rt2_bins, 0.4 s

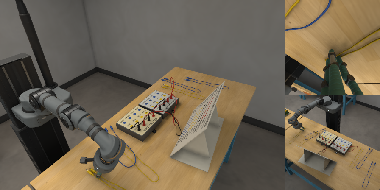R 599 -37 22, -47 0 -88, 88 0 -47, 24. Base. Camera 1137 -337 832, -52 64 -56, 80 60 -5

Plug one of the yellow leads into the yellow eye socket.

0 125 117 127 128 128 128 208 128 128 128
